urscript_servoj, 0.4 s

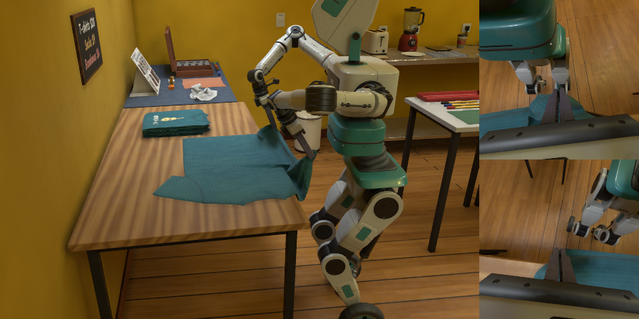R joints -51 135 34 108 -57 75 -148, 349 -292 72, -34 -4 -94, -13 99 1, 4. L joints 109 43 -113 121 -52 81 -105, 244 148 106, -51 -7 -86, -14 99 0, 5. Torso joints 330. Base. Camera 508 1577 734, 0 -91 -41, -100 0 -2
servoj([-0.8925, 2.3647, 0.5924, 1.8926, -0.9937, 1.3079, -2.5862]) # right
rq_move(247) # right
servoj([1.9075, 0.7521, -1.9783, 2.1145, -0.9009, 1.4098, -1.8253]) # left
rq_move(245) # left
set_torso([0.330])
set_base([0.000, 0.000, 0.0000])

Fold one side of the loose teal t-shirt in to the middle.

servoj([-0.9164, 2.4113, 0.6222, 1.7984, -0.9598, 1.3454, -2.6238]) # right
rq_move(255) # right
servoj([1.8603, 0.6992, -1.9576, 1.8612, -0.8272, 1.5532, -1.9823]) # left
rq_move(242) # left
set_torso([0.331])
